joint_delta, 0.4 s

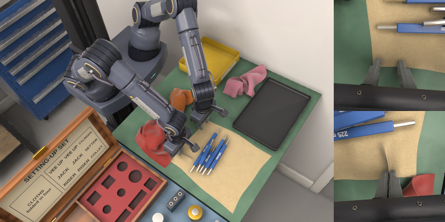R joints -14 47 -16 92 -12 44 12, 514 -179 13, 0 0 -100, 0 -100 0, 2. L joints -28 60 -4 77 -19 53 38, 520 -22 18, 0 0 -100, 0 -100 0, 30. Torso joints 525. Camera 889 -548 1091, -41 38 -83, 78 62 -10

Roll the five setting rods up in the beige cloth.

R501501500500500500500498 L502505499500499493500500
